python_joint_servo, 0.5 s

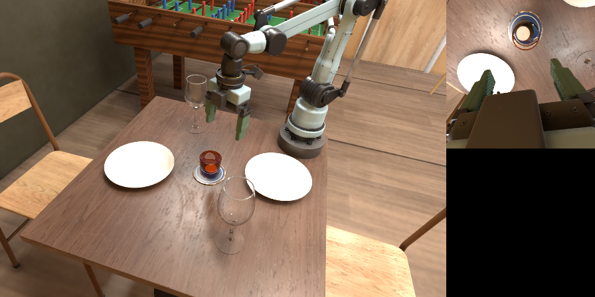R joints -47 -5 106 0 90 -18, 220 233 175, 1 0 -100, 91 -42 0, 94. Camera 84 835 614, 17 -75 -64, -96 -28 8
arm.servo_j([-0.815, -0.081, 1.857, -0.003, 1.565, -0.322])
arm.gripper.move(0.094)

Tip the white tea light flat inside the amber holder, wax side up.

finish()
